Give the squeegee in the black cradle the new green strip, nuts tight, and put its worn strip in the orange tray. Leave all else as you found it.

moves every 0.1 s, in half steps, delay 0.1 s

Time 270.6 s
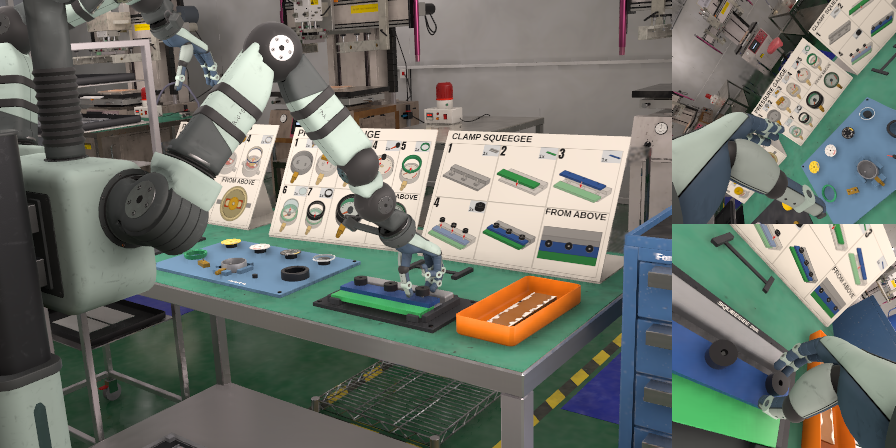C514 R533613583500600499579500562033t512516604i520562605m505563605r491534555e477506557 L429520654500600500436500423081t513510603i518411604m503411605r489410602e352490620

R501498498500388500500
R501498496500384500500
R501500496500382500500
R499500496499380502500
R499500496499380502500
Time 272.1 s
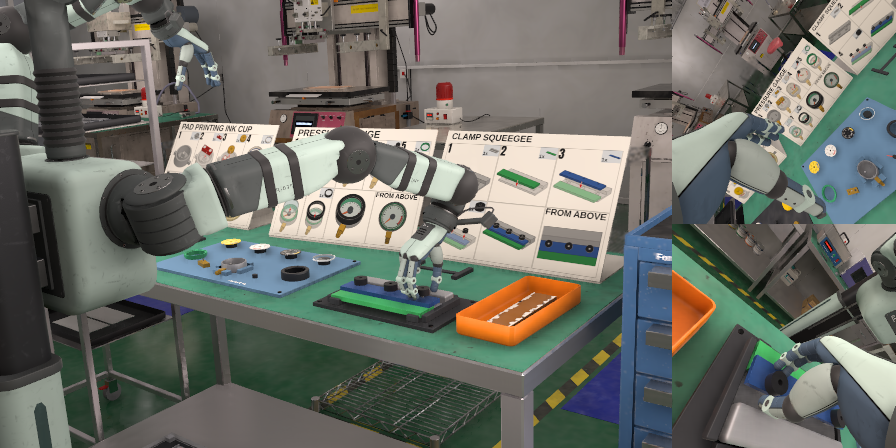C514 R534613583500600501422501438033t512516604i520562605m505563605r491534555e503547556 L430520654500600500436500423081t513510603i518411604m503411605r489410602e352490620

R496496499498448499500
R497498497500464500500
R498498499500468500500
R496498499500468500500
R496500499498468499500e487508525
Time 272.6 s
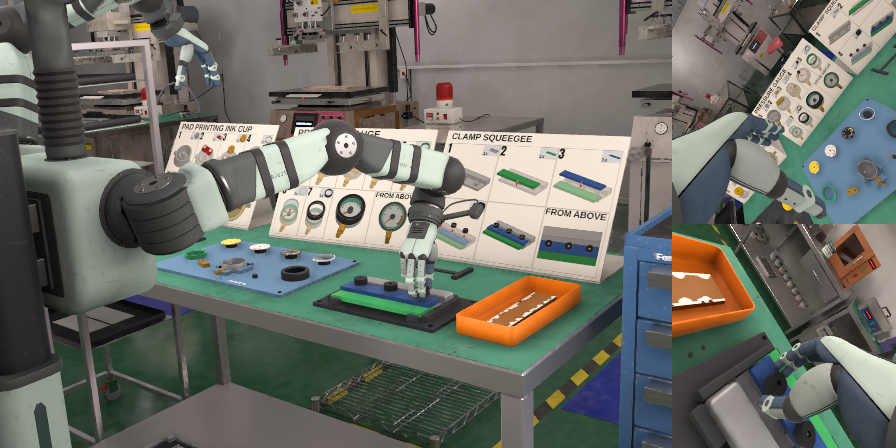C514 R534613583500600500457500410033t512516604i520562605m505563605r491534555e498545566 L430520654500600500436500423081t513510603i518411604m503411605r489410602e352490620

R496500499498470499500e472496540
R496498501500482500500
hold
hold
hold
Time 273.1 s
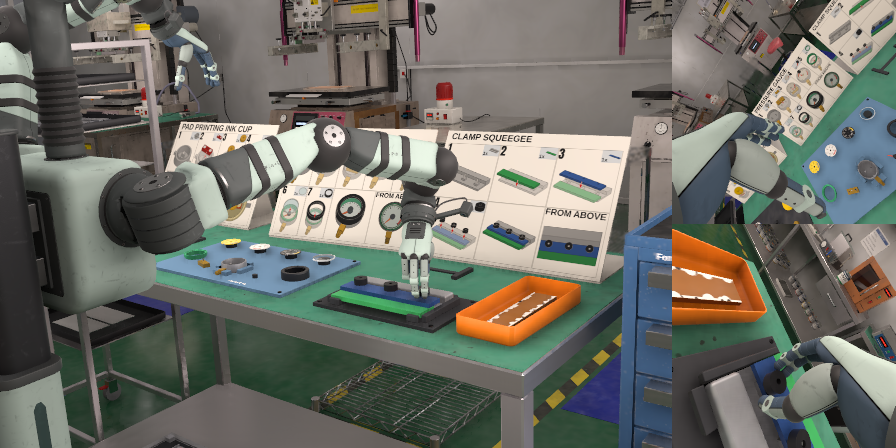C514 R534613584500600500474500404033t512516604i520562605m505563605r491534555e494545572 L429520654500600500436500423081t513510603i518411604m503411605r489410602e352490621

R497498495t500503500i500496500m500496500e496500507
R497498495t500505500i500495500m500495500
Ri500495500m500495500
R497498497500502500500t500504500i500495500m500495500e497496503
Rt501500500i500499500m500499500e492492506
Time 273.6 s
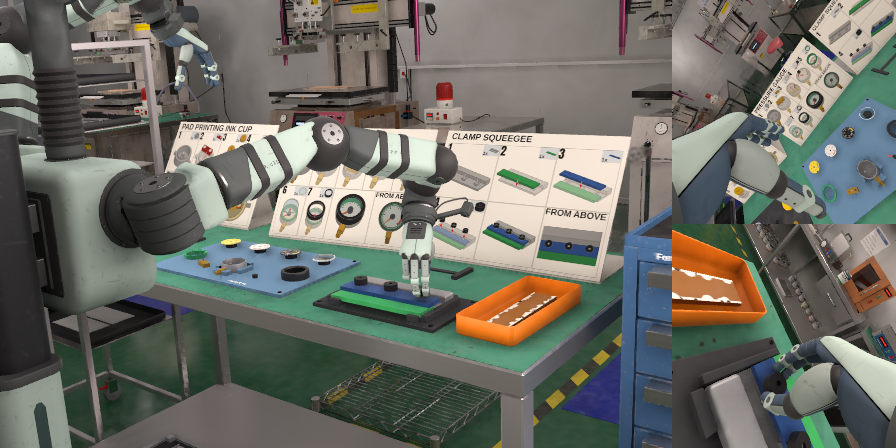C514 R534613583500600500473500404024t512521604i520557605m505558605r491534555e493544573 L429520654500600500436500423081t513510603i518411604m503411605r489410602e352490620

R497498497501504498500t501506499i500497499m500497499
R496498499501514498500t501513497i499495499m500495498r500500498
R499500498500532500500t501518495i499492498m499492497
R497500495500562500500r500500498
R495498496500590500500t502517494i499491497m500490496r500500498
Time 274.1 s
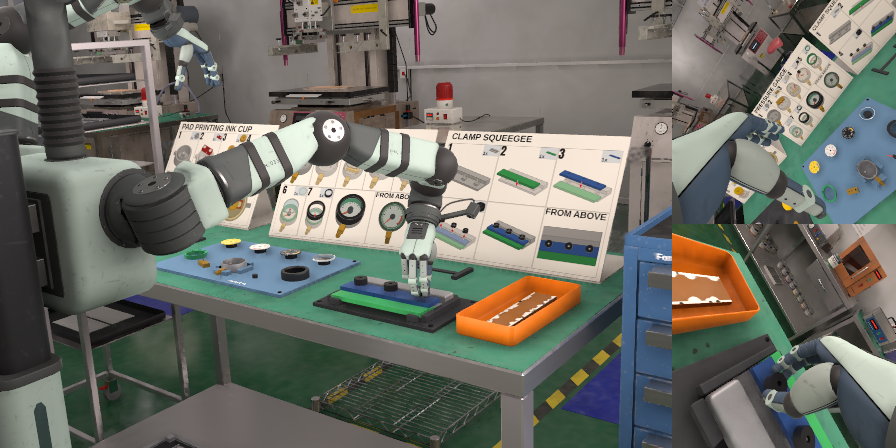C514 R534613583500600500456500410018t512524604i520554605m505556605r491534553e494542571 L429520654500600500436500423081t513510603i518411604m503411605r489410602e352490620

R495498496502608499500t502517495r500500498
R495498496502616499500r500500498
R494498498500616500500i499493498m499491497r500500498
R494498498500616500500
R494498498501616498500t502516495i499494498m499492497r500501498
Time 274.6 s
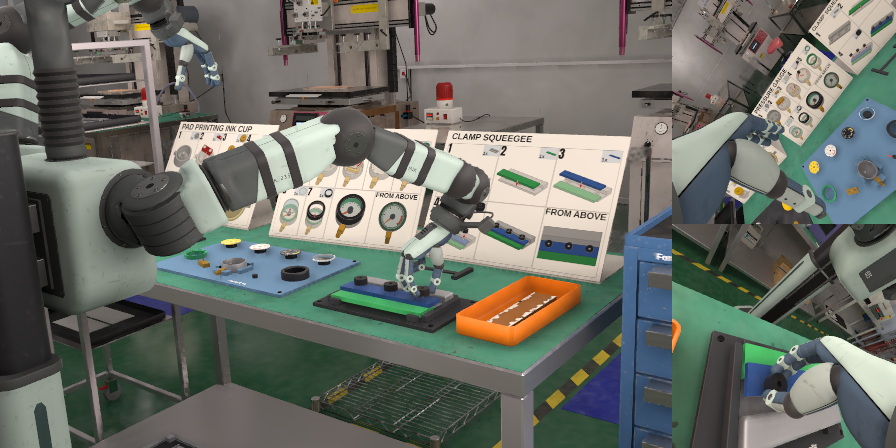C514 R534613583500600500400500491018t512523604i520553605m505555605r491534550e503539552 L430520654500600500436500423081t513510603i518411604m503411605r489410602e352490620

R494498500501616498500t502514496r500501498
R496498501502616501500r500501498
R496498501502616501500t502513496i499495499m500493498
R496498501500616500500r500501499
R496498501501614498500r500501499
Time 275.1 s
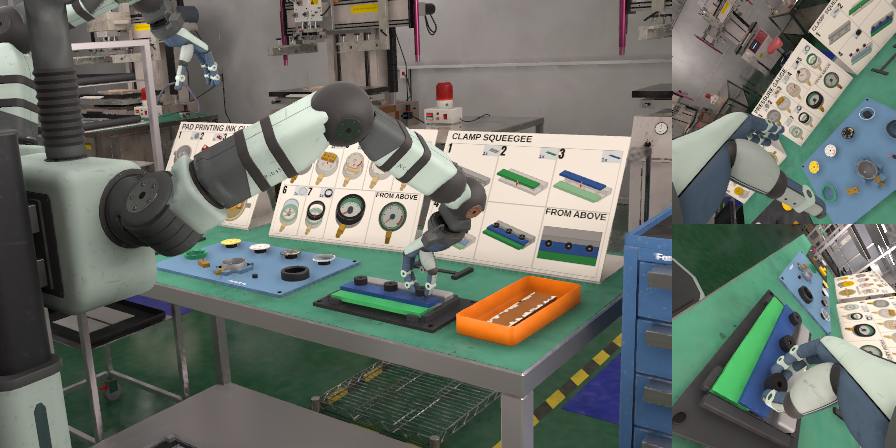C514 R533613583500600500446500584018t512524604i520553605m505556605r491535548e502528528 L430520654500600500436500423081t513510603i518411604m503411605r489410602e352490620

R497500503501616498500
R497500503500616500500t502512497e477478456
R498498501500616500500t503511497i499496499
R498500501500616500500m500493498
R498500499499610498500t503510498
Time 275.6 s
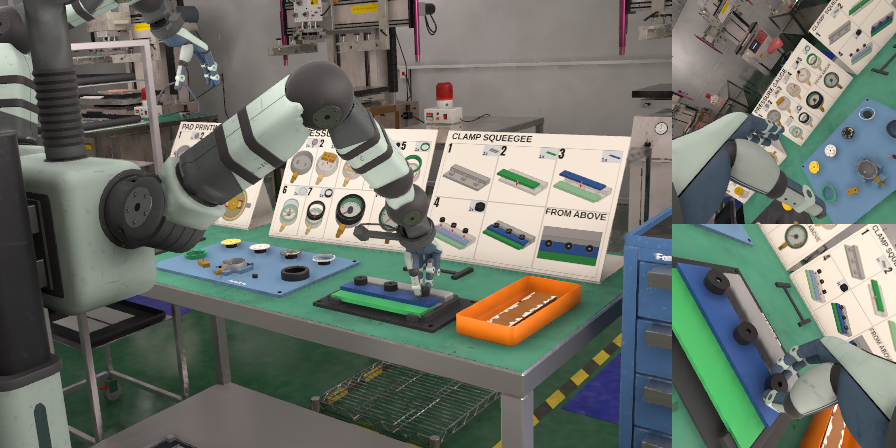C514 R533612583500600500549500587018t512524604i520553605m505556605r491536547e495520513 L430520654500600500436500423081t513510603i518411604m503411605r489410602e352490620

R498498499499602498500m500494498
R500500500498600499500t501508498
R500500500500600500500m500494498
R500500500500602500500t500506498i499496498m500495498
R500500500498610499500
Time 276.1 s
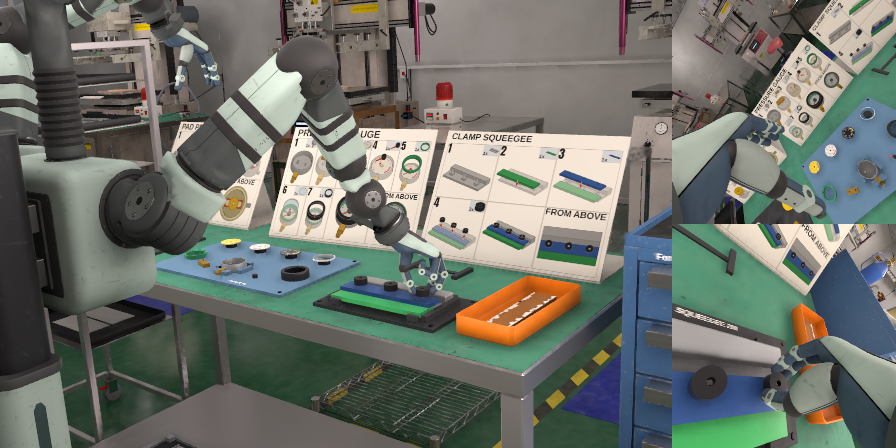C514 R534613583500600500599500511019t514523604i520554605m505556606r491536547e490512537 L429520654500600500436500423081t513510603i518411604m503411605r489410602e352490620

R501498498498616499500t500507498i499496499m500495498
R499498498501618498500t501513497i499494499m500493498
R499498496501616498500t501517495i498492498m500491497
R499498496500618500500t501518495i498491498e491568585
R498498493500616500500t501517495i499492498e482572586
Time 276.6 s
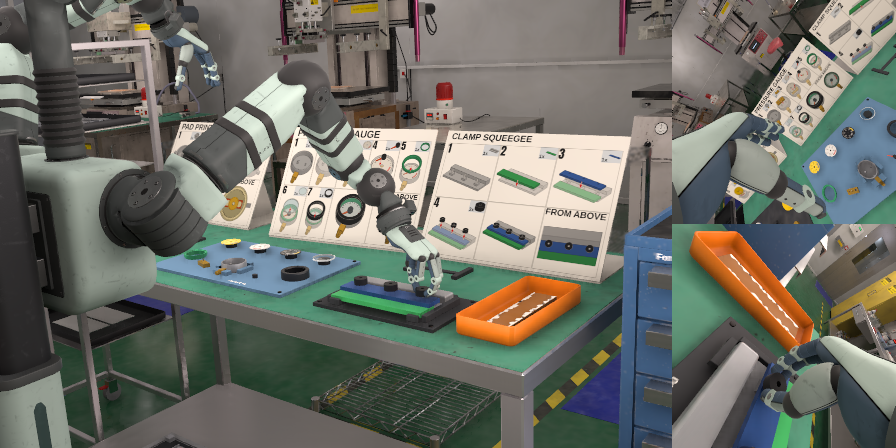C514 R534613583501600500557500418018t514523604i520553605m506555605r491536547e487521565 L429520654500600500436500423081t513510603i518411604m503411605r489410602e352490620

R497498495498606499500t501515496i499494498m499493497
R497500495500598500500t500513497i499496499m499495498e490592564
R497500497502598499500t500510498i499497499m500496499e495580540
R497498497502604501500t500508498i500498499m500497499e512572516
R495498496502608501500t501505499r500500501e533556486
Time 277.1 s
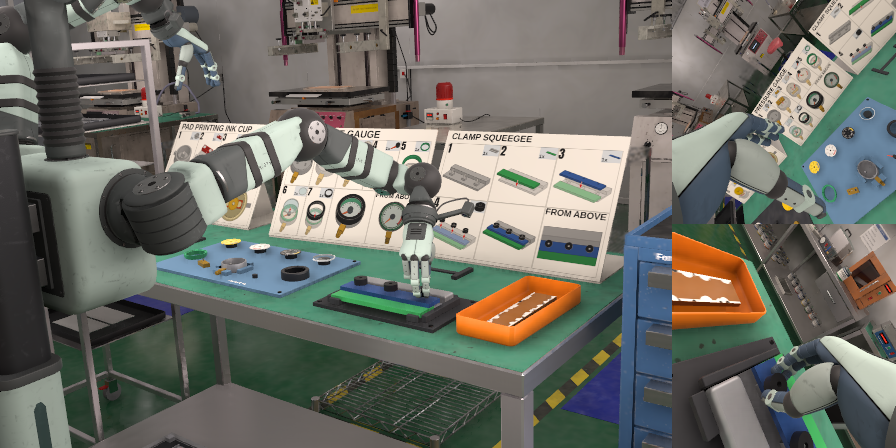C514 R534613583502600500463500407019t513523605i520554605m505556606r491536547e484541582 L429520654500600500436500423081t513510603i518411604m503411605r489410602e352490620

R495500496500614500500t501504499i500498499m500497499r500499502e553530452
R495498496499590502500t501505499m500496499e544508452
R497496497501546502500t501508498i499496499m500495498
Rt501512497i499495499m500493498
Rt502513497r500501499
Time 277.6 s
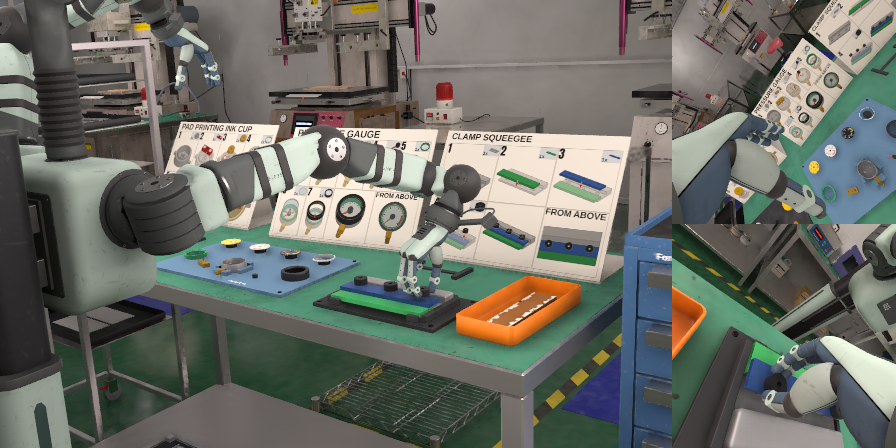C514 R534613582500600499411500455019t512523604i520553605m506556605r491535549e493548575 L430520654500600500436500423081t513510603i518411604m503411605r489410602e352490620

Ri499494499
Rt501506498i499497499m500496498
Rt499500500i500500499m500500499r500499501e501496498
Rt500499500i500501500m500501500
R498498499500498500500t500499500i500501500e501496498
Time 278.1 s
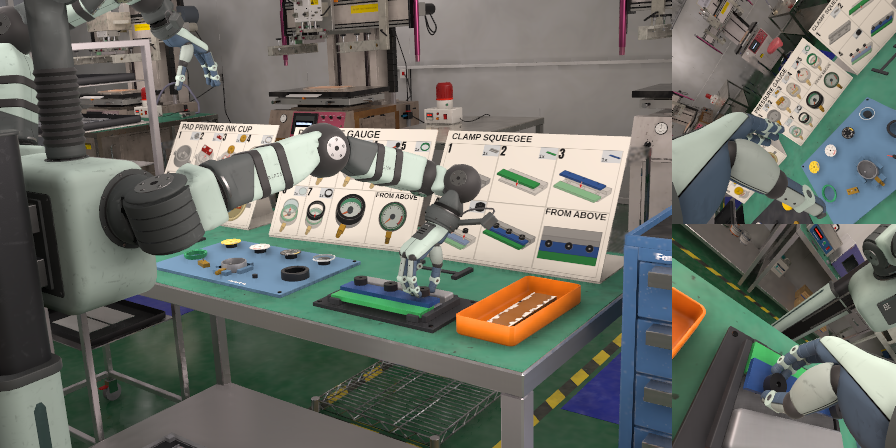C514 R534613582500600500411500455021t513522605i520554605m506557605r491535548e493547574 L430520654500600500436500423081t513510603i518411604m503411605r489410602e352490620

R498498499500490500500t500499500i500501500m500501500e498494501
R498498499500478500500t500499500i500501500m500501500
R498498501501450498500t500496500i500505500m500505500
R498498501501414498500t500495500i500507500m500506500r500499503
R498498501500392500500m499504500r500499504
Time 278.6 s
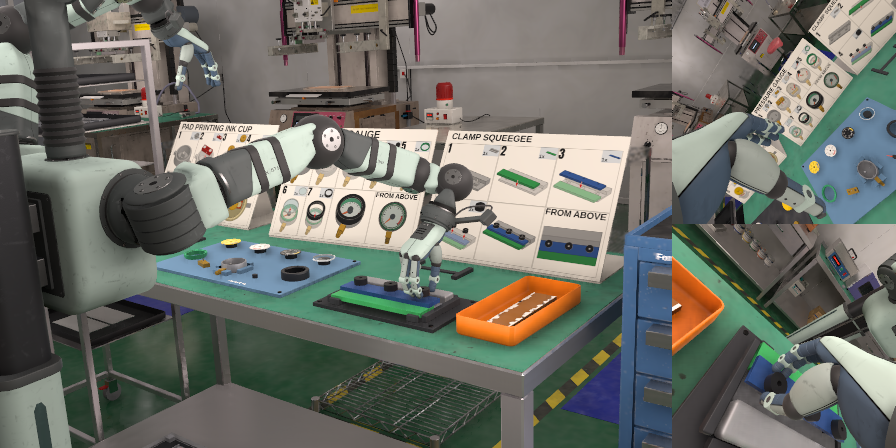C514 R534613583501600500427500431027t512519605i520558605m506560606r491535549e491543576 L430520654500600500436500423081t513510603i518411604m503411605r489410602e352490620

R498496501498386499500r500499505
R498496501498382499500
R496498501500384500500
R496498501500384500500r500500501
R498498501501384498500
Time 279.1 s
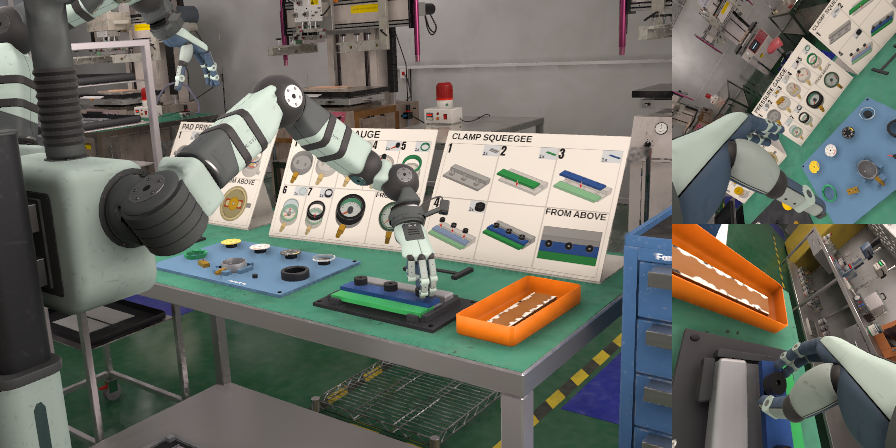C514 R534613583500600500526500404034t512516605i520562605m505563606r491534555e475526582 L429520654500600500436500423081t513510603i518411604m503411605r489410602e352490620

R498498499501384498500
R496498499500384500500
R496500499500384500500
R496500499502384501500
R499498498502388501500
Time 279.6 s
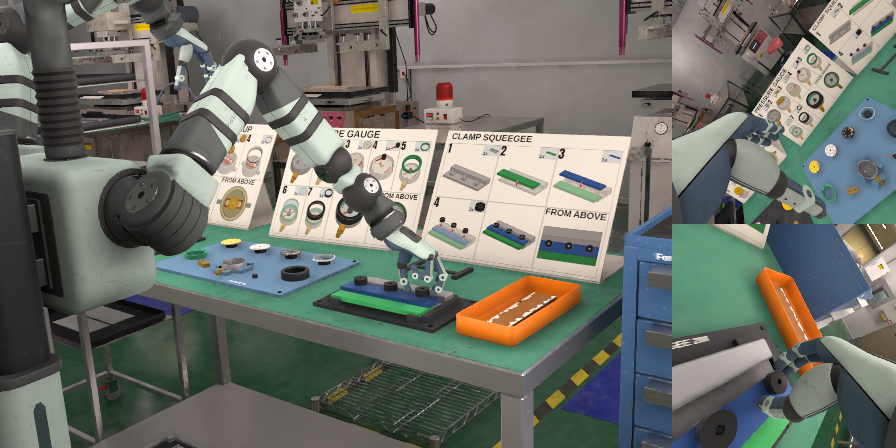C514 R533613583500600499598500478034t512516605i520562605m505563606r491534555e466511576 L429520654500600500436500423081t513510603i518411604m503411605r489410602e352490620

R499498496501394498500
R499500496501396498500
R501500496502398501500
R501498496502398501500
R501498496500392500500
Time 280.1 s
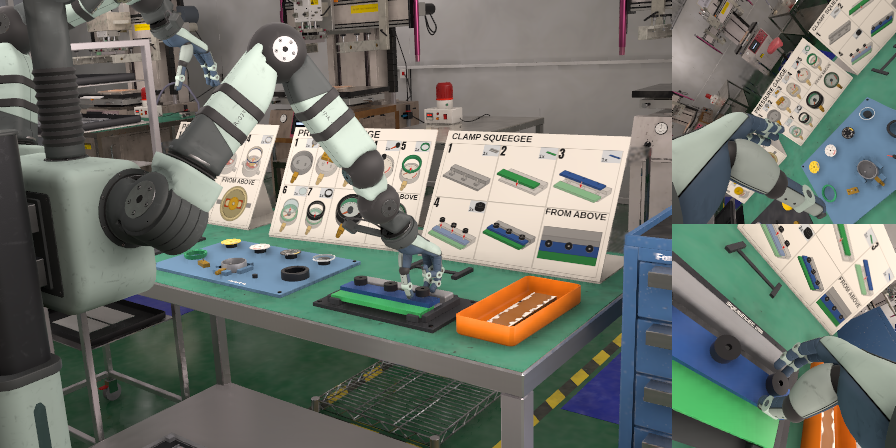C514 R533613583500600500572500569034t512516605i520562605m505563606r491534555e479506555 L429520654500600500436500423081t513510603i518411604m503411605r489410602e352490621

R501498498500386500500
R501500496500382500500
R501500496500382500500
R499500496499382502500
R499500496499384502500
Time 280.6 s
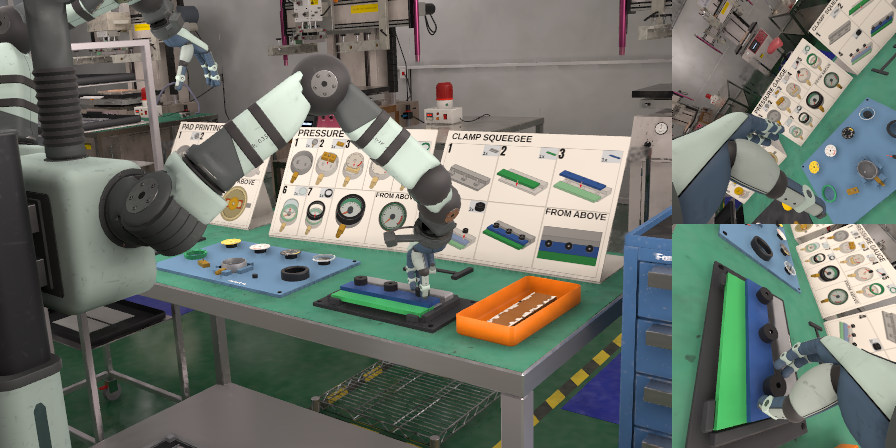C514 R533613583500600500475500597034t512516605i520562605m505563606r491534555e495518542 L430520654500600500436500423081t513510603i518411604m503411605r489410602e352490621

R499500498500388500500
R499500498498394499500
R501500496499396498500e529588500
R504498495499392498500
R499494498498388499500e499552549
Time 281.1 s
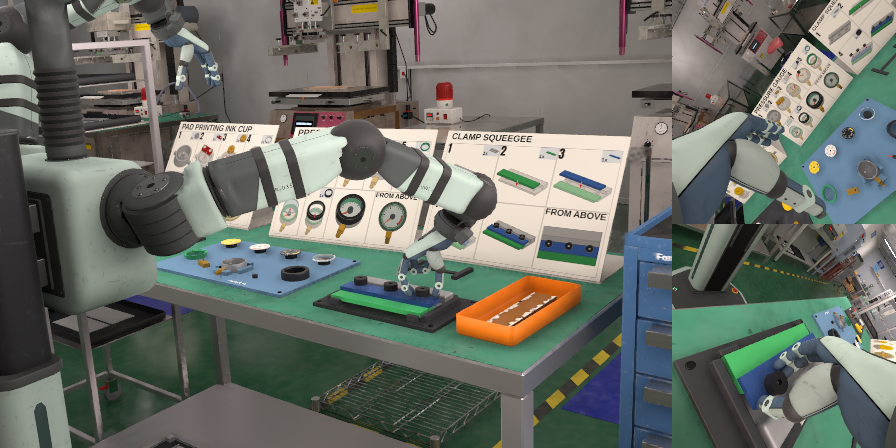C514 R534613583501600501404500528034t512516605i520562605m505563606r491534555e506543542 L430520654500600500436500423081t513510603i518411604m503411605r489410602e352490621

R496496501498384501500e487522567
R495496505498382501500e474492580
R495496503498382499500e464478585
R498494501498404499500e466482569
R496496499498438499500e475490545
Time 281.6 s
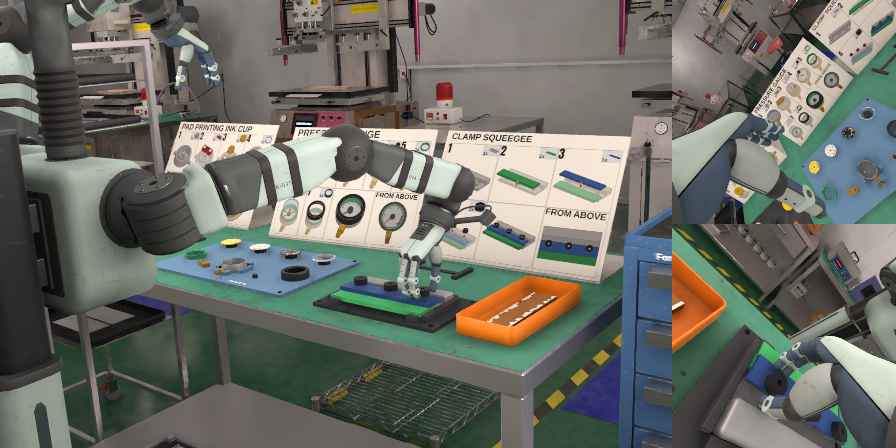C514 R534613583500600500429500429034t512516605i520562605m505563606r491534555e502546558 L430520654500600500436500423081t513510603i518411604m503411605r489410602e352490621

R496498499500460500500
R498498499500466500500e487502525
R498498499500466500500
R496498499500466500500
R494500498500468500500e478502535
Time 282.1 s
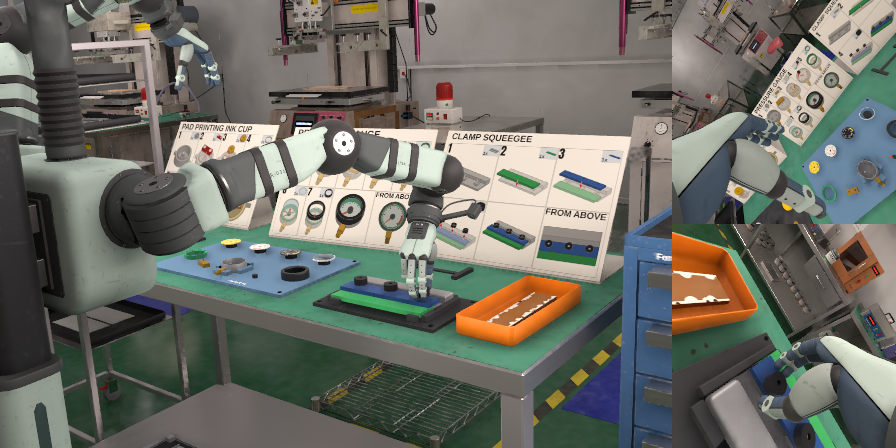C514 R534613583500600500462500408034t512516605i520562605m505563606r491534555e497545567 L430520654500600500436500423081t513510603i518411604m503411605r489410602e352490620

R496498499500478500500e476496535
hold
hold
hold
R497500497t500501500m500498500
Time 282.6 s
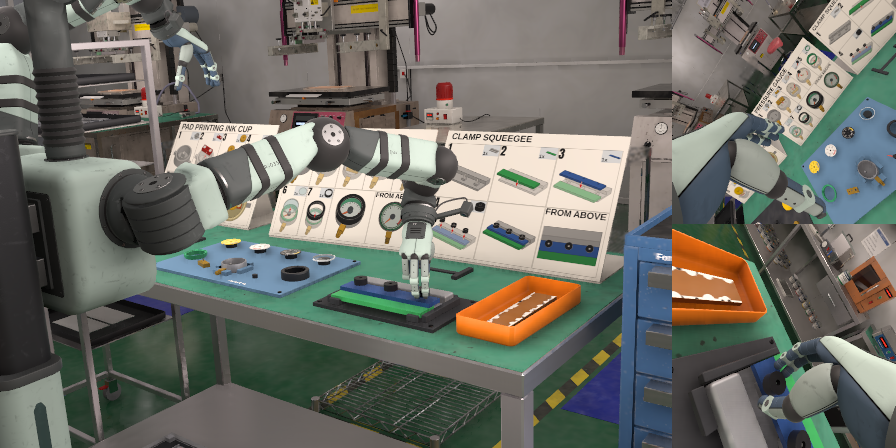C514 R534613583500600500474500403034t512516605i520562605m505563606r491534555e493544573 L429520654500600500436500423081t513510603i518411604m503411605r489410602e352490620

R497500497t500505500i500496500m500495500e496500507
Rm500494500
R497498497501502498500t500505500i500495500m500494500
R497498497t500505500i500496500
R497498497500504500500t500501500i499500500m500498499
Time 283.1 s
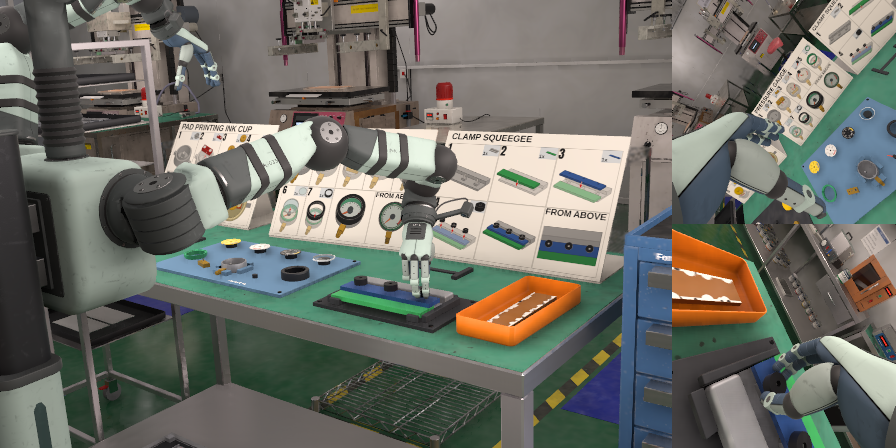C514 R534613583500600500473500404023t513521605i520558605m505557606r491534555e493544573 L429520654500600500436500423081t513510603i518411604m503411605r489410602e352490620

R498500499500514500500t501506498i499499499m500496498r500500499
R499500498500532500500t501511497i499497499m500494497r500500497
R497498497500564500500t501512496i500495499m500493497
R495498495500592500500t501512496i500495499m500492497r500500498
R495498495501606498500t501513496r500500498
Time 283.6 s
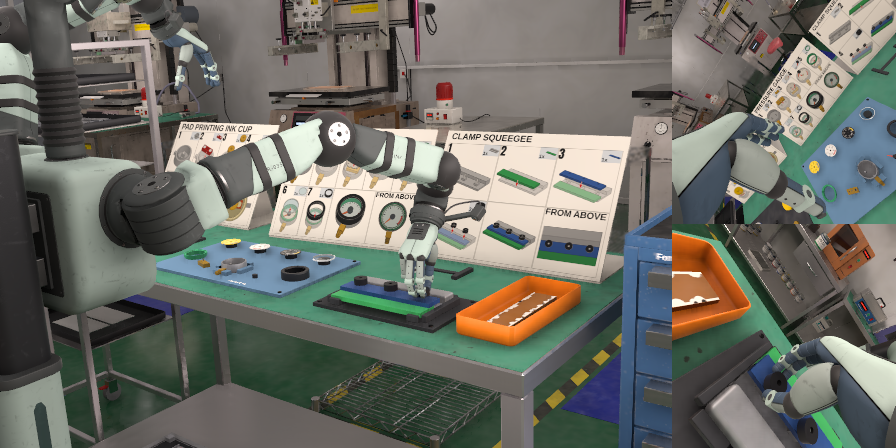C514 R534613583500600500441500419019t513523604i520555604m505556605r491534552e496542568 L429520655500600500436500423081t513510603i518411604m503411605r489410602e352490620

R495498496501612498500t502515496i499495499m500492497r500500498
R495498496501618498500t502517495i499495499m500491497r500500498
R495498496500618500500r500501498
R494498498500618500500r500501498
R494498498501618498500t503517495r500501498
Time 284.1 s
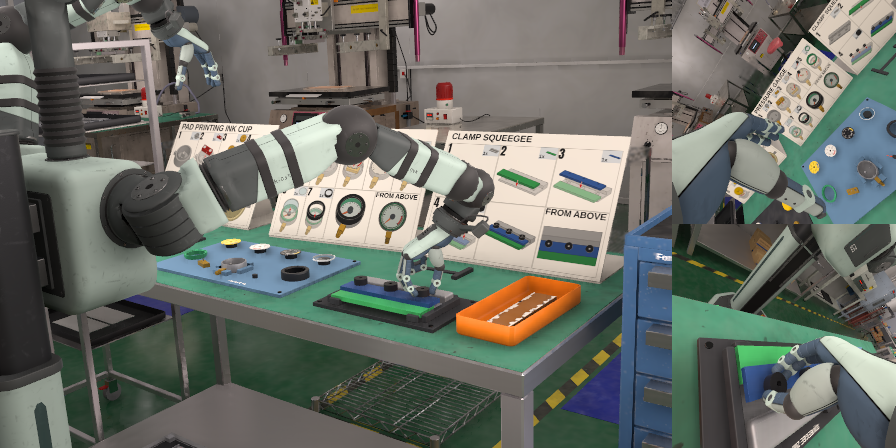C514 R534613583500600500401500512019t512523604i520554604m506555605r491534549e504538548 L430520654500600500436500423081t513510603i518411604m503411605r489410602e352490620

R494498498501618498500
R494498500501618498500
R494498500500620500500r500501499
R496498501500620500500
R496498501501618498500e474474430
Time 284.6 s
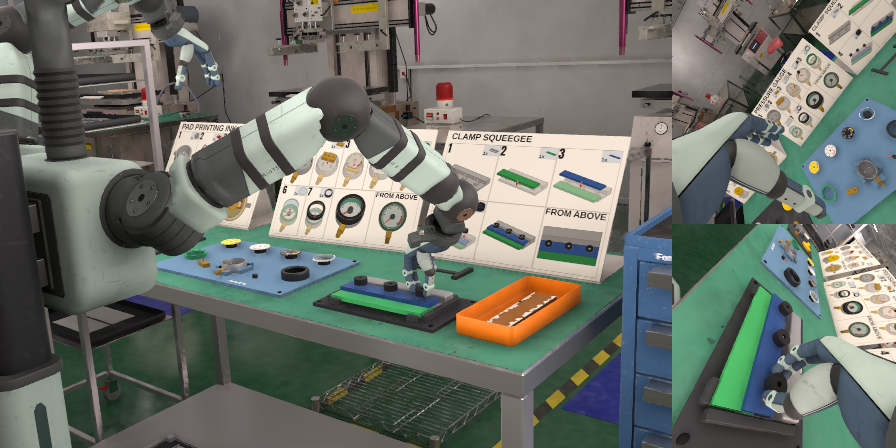C514 R533613583500600499464501593018t512523604i519554604m506555605r491536547e501526524 L430520654500600500436500423081t513510603i518411604m503411605r489410602e352490621

R496498501501620498500
R498498501501620498500
R498498501500618500500
R498498501501612498500
R498498499501604498500t505516495m499489496
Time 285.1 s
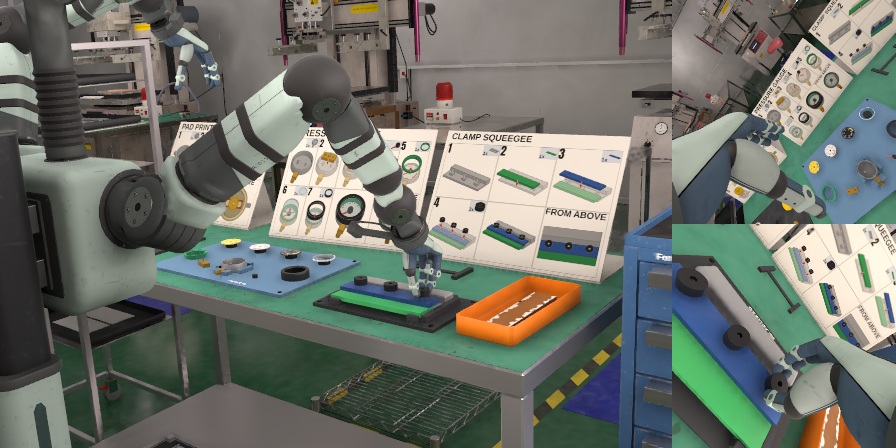C514 R533613583500600500566501575018t512524604i520554605m506556605r491536547e494518516 L430520654500600500436500423081t513510603i518411604m503411605r489410602e352490621

R500498500501600498500
R500498500499602498500
R500498500499604498500
R500498500501610498500t501515495i499493498
R501498498501616498500
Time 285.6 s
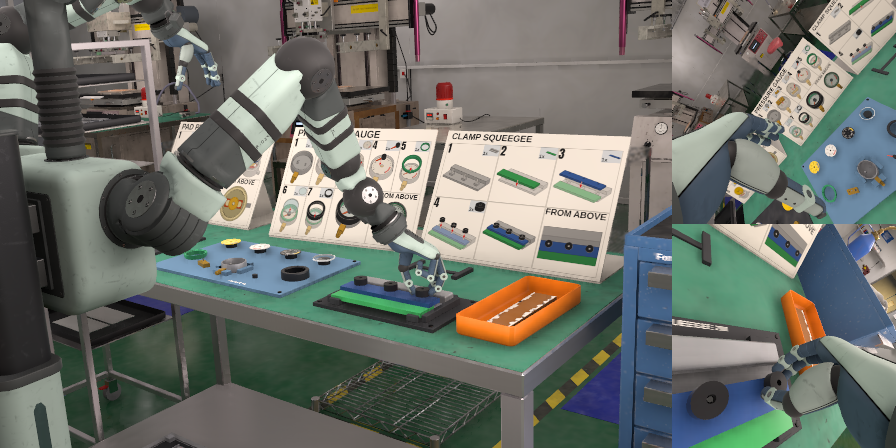C514 R533613583500600499600500491018t515525604i520555605m505556605r491536547e489512544 L430520654500600500436500423081t513510603i518411604m503411605r489410602e352490620

R501498498499618498500e495552594
R501498496499618498500
R500498494501616498500t499515495i499494498m500490496e488564588
R500498494500616500500e477568589
R497498495500604500500
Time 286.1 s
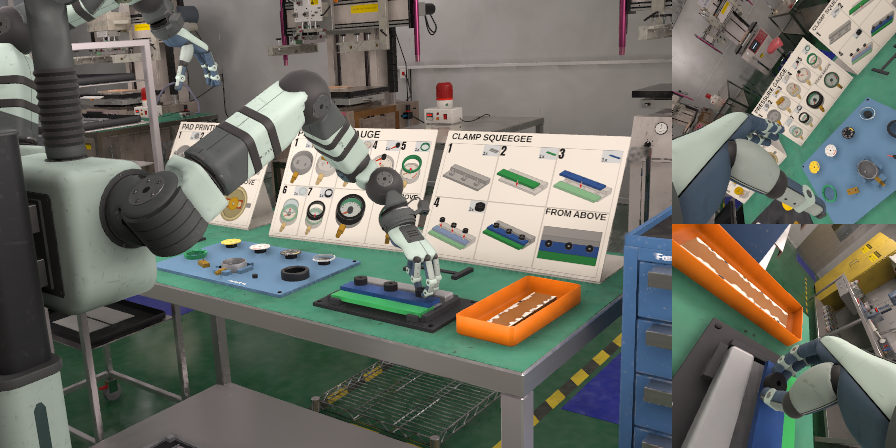C514 R534613583501600500537499407018t515523604i520554604m505555605r491536547e486524569 L430520654500600500436500423081t513510603i518411604m503411605r489410602e352490620

R497498495500594500500i499496499m500492497e490592559
R497498495500594500500e490590549
R497498497500598500500
R495498496500604500500e531556486
R495498496502610501500e548518455 Le505500497
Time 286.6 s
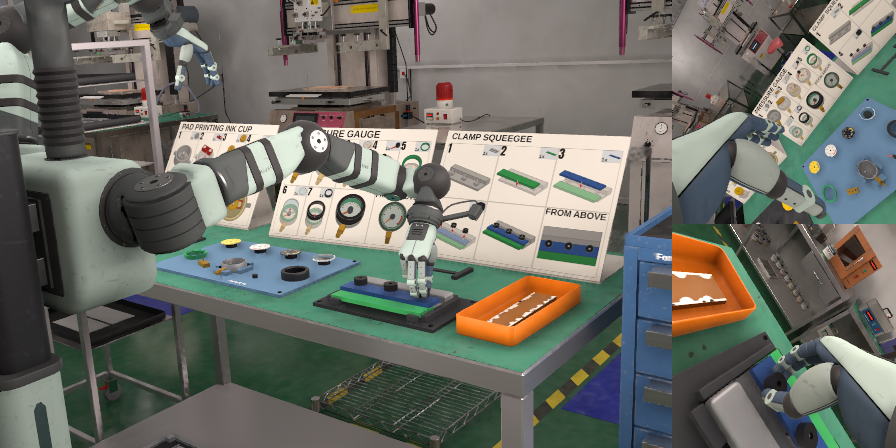C514 R534614583501600499448500415018t513524604i519554605m505556605r491536547e485546583 L429520654500600500436500423081t513510603i518411604m503411605r489410602e352490621

R495498495502598501500t500513497e548502447
R495496496500554500500t500514496
Rt500516495
Rt501512497i500498499m499493498
Rt501511497
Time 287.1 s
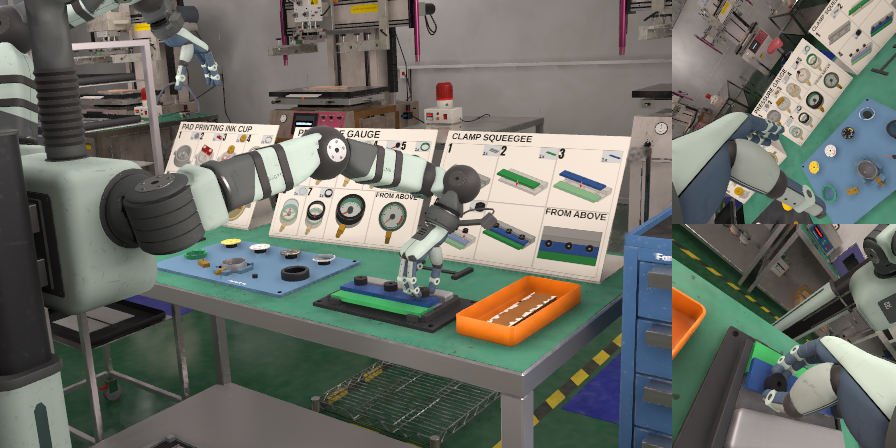C514 R534613582501600499411500455018t513523604i519554604m506555605r491536547e493548575 L430520654500600500436500423081t513510603i518411604m503411605r489410602e352490620

Rt500507499i500499500m500496499
Rt500501500i500499500m501499500e501496498
R496498499500498500500t499500500i499500500m501500500
R498498499t500500499i500501500m500501500e501494496
R498498499500494500500t500500499m500501499
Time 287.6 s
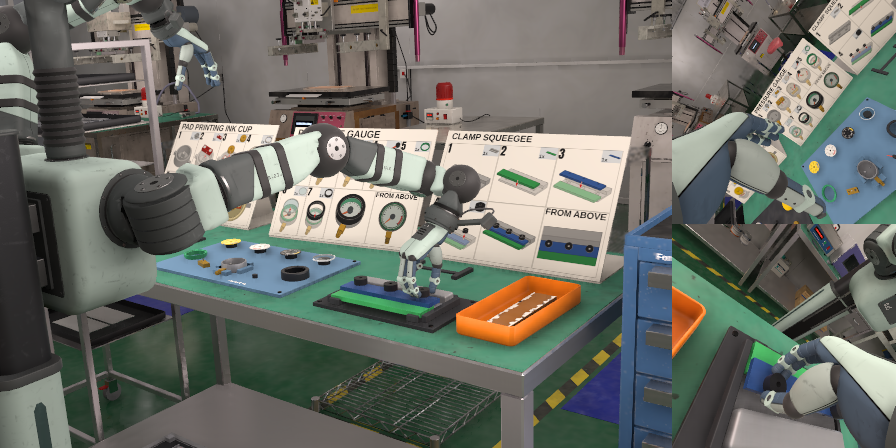C514 R534613582501600499411500454021t513521605i519554605m506556606r491536547e493547574 L429520654500600500436500423081t513510603i518411604m503411605r489410602e352490620

R498498499500480500500t500499500i500501500m500501500
R498498501500456500500t500496500i500504500m500504500
R498498501500422500500t500494500i500507500m500507499r500499503
R498498501500394500500t500496500m500506499r500499504
R498496501500384500500m500502500r500499504
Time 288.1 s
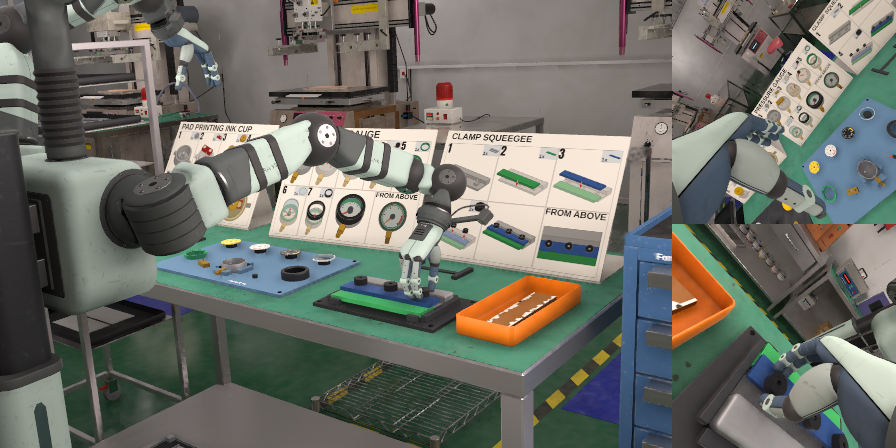C514 R534614583500600499439500421032t513517604i520560605m506562605r491535549e489542578 L430520654500600500436500423081t513510603i518411604m503411605r489410602e352490620

R498496501500382500500r500499505
R498496501501384498500
R496498501501384498500r500499503
R496498499500384500500i500500501
R498498499500384500500
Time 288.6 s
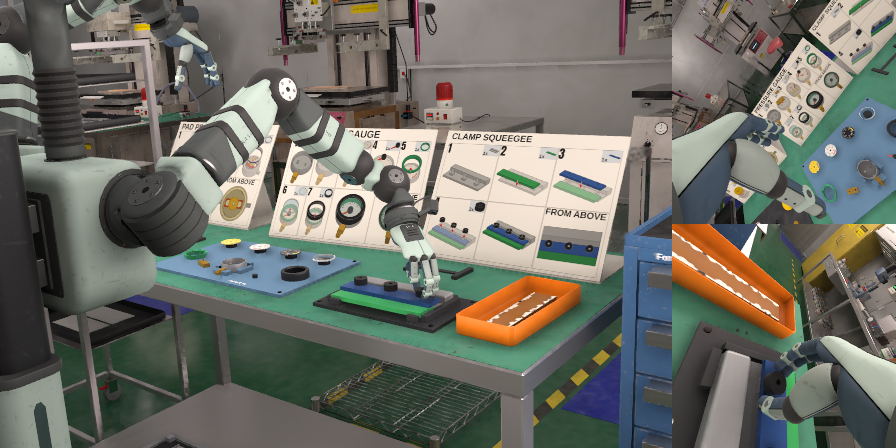C514 R534613583500600500543500410034t513516604i520562605m506563605r491534555e473523581 L429520654500600500436500423081t513510603i518411604m503411605r489410602e352490620

R498498499501386498500
R496500499501384498500
R496500499500384500500
R497498497500386500500
R499498498500392500500
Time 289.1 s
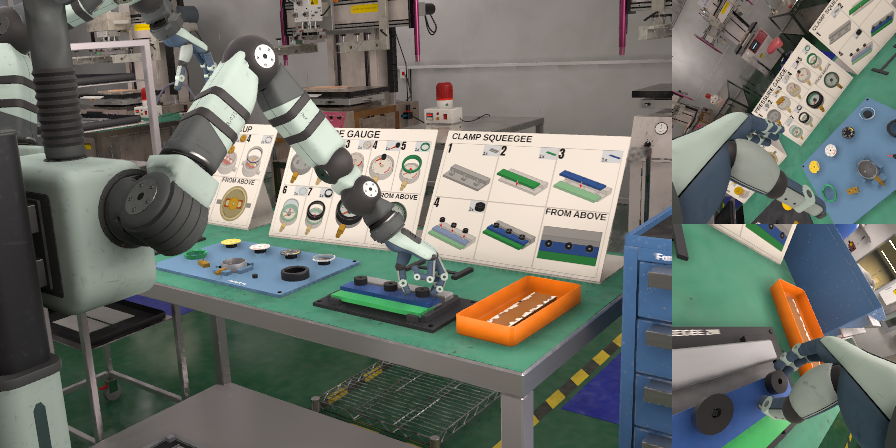C514 R533613583500600499600500495034t513516604i520562606m506563605r491533555e467510573 L429520654500600500436500423081t513510603i518411604m503411605r489410602e352490620

R501498498502396501500
R501500496502398501500
R501500496500396500500
R501498496500394500500
R499498496502386501500
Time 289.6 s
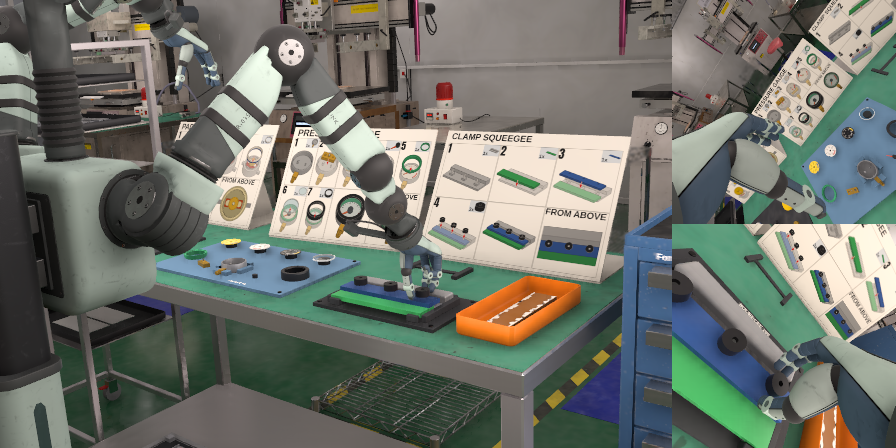C514 R533613583500600499561500579034t513516604i520562606m506563605r491533555e482507551 L430520654500600500436500423081t513510603i518411604m503411605r489410602e352490620

R499500496500382500500
R501500496500382500500
R501500496499382502500
R499500496499382502500
R499500498500386500500
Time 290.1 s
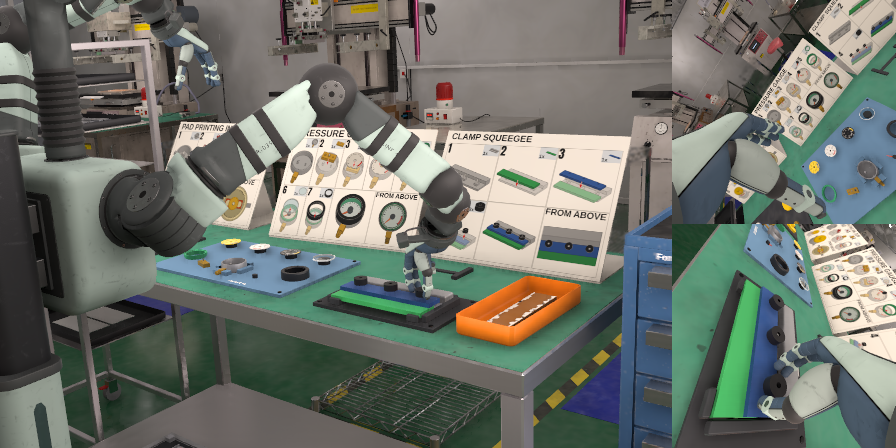C514 R533613583500600500458500591034t513516604i520562606m506563605r491533555e497522542 L430520654500600500436500423081t513510603i518411604m503411605r489410602e352490620

R499500498500390500500
R501498496498392499500e534602499
R504498495499394498500
R499496498498392499500
R496496501498386499500e488520565
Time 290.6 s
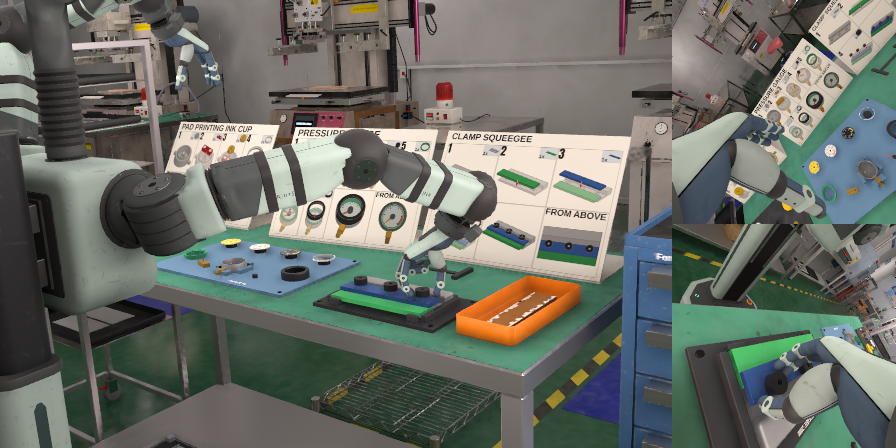C514 R534613583501600501401501511034t513516604i520562606m506563605r491533555e507546543 L430520654500600500436500423081t513510603i518411604m503411605r489410602e352490620

R495496503498384501500e474488580
R497496503498382499500e463474587
R498496501500398500500e464480575
R496494501500432500500
R496496499500458500500
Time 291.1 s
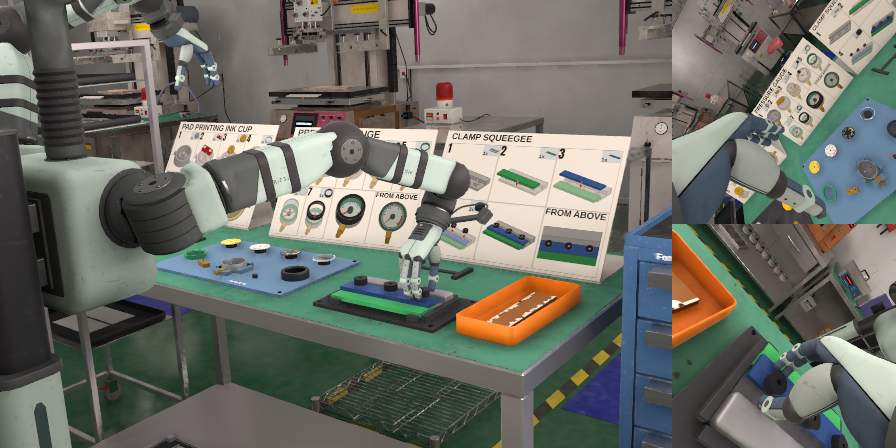C514 R534613583500600500437500422034t513516604i520562606m506563605r491533555e501545561 L429520655500600500436500423081t513510603i518411604m503411605r489410602e352490620

R499498498500468500500
R499500498498468499500
R496500499498466499500
R494500500500468500500e481502532
R496498499500474500500e470490541
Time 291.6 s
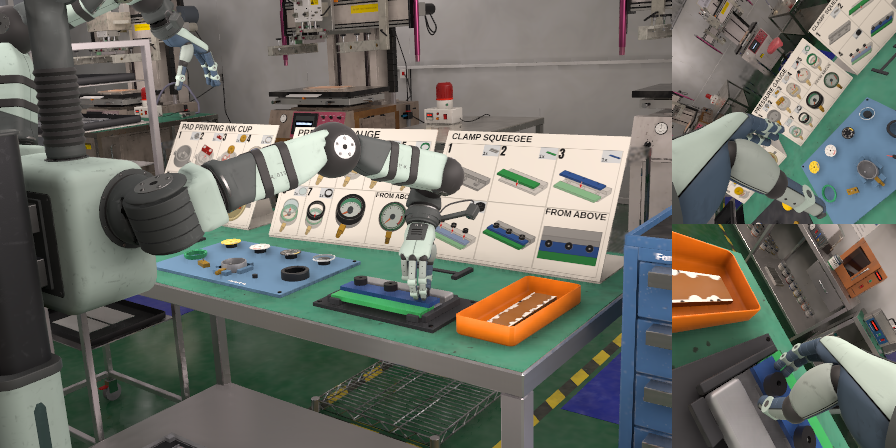C514 R534614583500600500465500406034t513516604i520562606m506563605r491533555e497546567 L430520654500600500436500423081t513510603i518411604m503411605r489410602e352490620

R498496499500486500500
R496496499
hold
R499498498
hold
